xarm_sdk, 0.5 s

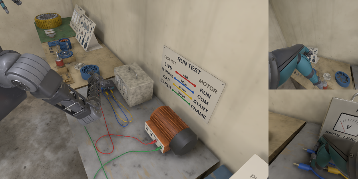R 606 -239 -6, 28 24 -93, 66 -75 1, 1, tips 18 35 104, 19 59 105, 7 43 71, -10 40 63. L 573 318 561, 20 -47 -86, -98 -2 -22, 96, tips 15 12 123, 21 -106 124, 4 -106 125, -13 -107 122. Base. Camera -310 -702 840, 73 20 -65, 26 -96 0
right.set_servo_cartesian([606.2, -239.0, -6.0, 179.5, -21.5, 41.6])
right.set_gripper_position(8)
right.move_thumb(18.1, 35.1, 103.7)
right.move_index(18.7, 59.0, 105.2)
right.move_middle(6.6, 43.0, 71.1)
right.move_ring(-10.2, 40.1, 63.4)
left.set_servo_cartesian([573.5, 317.7, 560.7, -165.7, -27.6, -95.8])
left.set_gripper_position(850)
left.move_thumb(15.0, 12.0, 123.1)
left.move_index(21.1, -105.6, 124.2)
left.move_middle(4.0, -106.2, 125.3)
left.move_ring(-12.6, -106.9, 121.5)
base.move(0.0, 0.0, 0.0)

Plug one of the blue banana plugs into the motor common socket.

right.set_servo_cartesian([605.3, -238.7, 10.3, 179.4, -21.6, 41.6])
right.set_gripper_position(3)
right.move_thumb(17.9, 38.4, 103.9)
right.move_index(18.4, 55.3, 105.4)
right.move_middle(6.6, 43.1, 65.3)
right.move_ring(-10.2, 41.3, 58.5)
left.set_servo_cartesian([573.5, 317.6, 560.6, -165.7, -27.7, -95.8])
base.move(0.1, -0.1, 0.0)
